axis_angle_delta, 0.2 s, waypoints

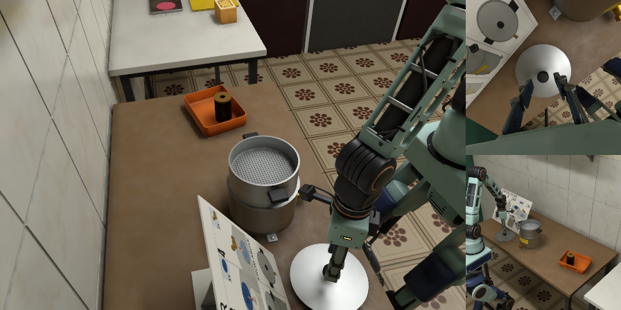R 411 126 81, 1 0 -100, -56 -83 -1, 53. Camera 701 436 761, -19 -69 -70, -96 29 -3

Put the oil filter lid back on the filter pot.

position: 0.1 0.1 -2.9; rotation: -0.25 0.96 -0.08 0.1
